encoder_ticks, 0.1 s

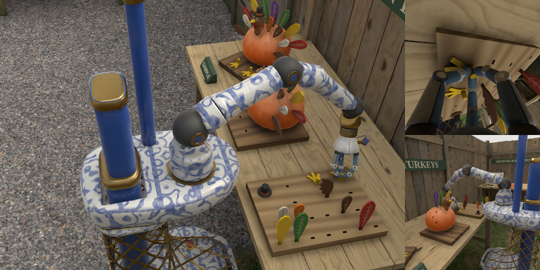R joints -13 64 -12 68 -13 59 122, 608 -33 59, -13 -38 -91, -28 -87 40, 8, tips 0 -12 145, 10 6 146, -11 6 145. Torso joints 515. Base. Camera -124 -958 1230, 16 72 -68, 98 -22 0
1904,2771,1914,2826,1902,2724,3438,8,0,-12,145,10,6,146,-11,6,145,515,0,0,2048

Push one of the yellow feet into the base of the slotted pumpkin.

1902,2755,1912,2833,1901,2734,3434,19,0,10,131,-18,-10,123,18,-10,123,515,0,0,2048
